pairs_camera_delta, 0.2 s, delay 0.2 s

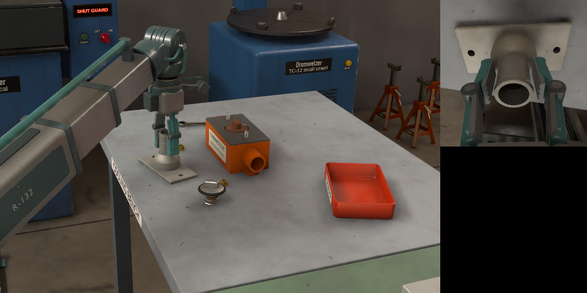R -118 -4 1439, -2 92 40, 57 34 -75, 42. Base. Camera 635, 2 -92 -40

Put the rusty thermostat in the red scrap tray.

position x=+0 y=-15 z=-7 rotation rx=+0.1 ry=+0.0 rz=+0.0 grip=+4 | base forward=+0 left=+0 turn_left=+0.0
